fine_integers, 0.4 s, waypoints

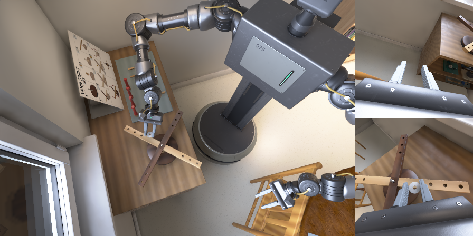R 574 -250 131, 57 35 -74, 52 -85 0, 29. L 466 341 151, 68 -31 -67, -42 -91 0, 41. Base. Camera 729 47 1142, -29 -23 -93, -67 75 2
57371,-25019,13124,-26611,-7450,-10238,2864,46611,34103,15065,26535,-5857,11854,4055,0,0,0

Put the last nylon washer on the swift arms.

55506,-19543,13436,-26918,-6849,-10356,0,46611,34126,15065,26506,-5939,11841,4055,2,-1,5
